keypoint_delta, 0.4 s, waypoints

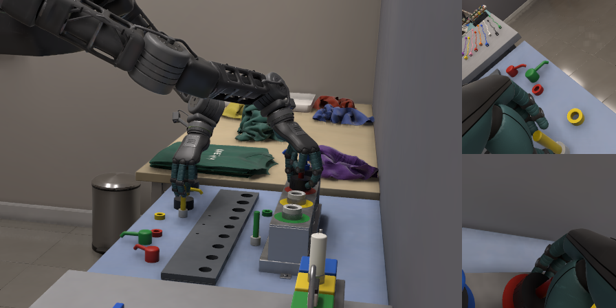R 182 430 1578, 0 100 0, 70 0 -71, 42, tips 13 17 124, 24 73 125, 6 74 125, -10 43 56. L -97 489 1661, 0 100 0, 31 0 95, 25, tips 15 -27 124, 24 -67 126, 6 -67 125, -10 -40 66. Base. Camera 559, 1 23 97, 100 -4 0

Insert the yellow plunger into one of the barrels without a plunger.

R499500501493500507507500493t500494500i500506500m500506500r500500500 L500500501501500503498500495t500500500i500500500m500500500r500500500
